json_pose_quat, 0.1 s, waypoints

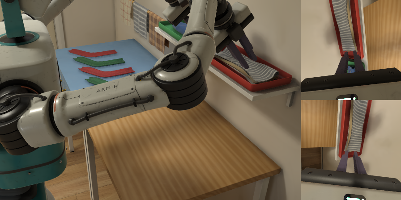R 665 -96 1175, 63 7 -77, 77 2 64, 20. L 658 130 1174, 64 -3 -77, -77 -2 -64, 19. Base. Camera 86 -823 1554, 31 81 -50, 93 -36 0
{"right": {"position": [0.665, -0.096, 1.175], "rotation": [0.218, 0.652, 0.679, 0.259], "gripper": 0.020}, "left": {"position": [0.658, 0.130, 1.174], "rotation": [0.226, -0.667, 0.663, -0.253], "gripper": 0.019}, "base": [0.000, 0.000, 0.000]}

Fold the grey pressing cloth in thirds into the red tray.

{"right": {"position": [0.657, -0.097, 1.184], "rotation": [0.214, 0.650, 0.682, 0.258]}, "left": {"position": [0.651, 0.131, 1.183], "rotation": [0.225, -0.668, 0.663, -0.254]}}
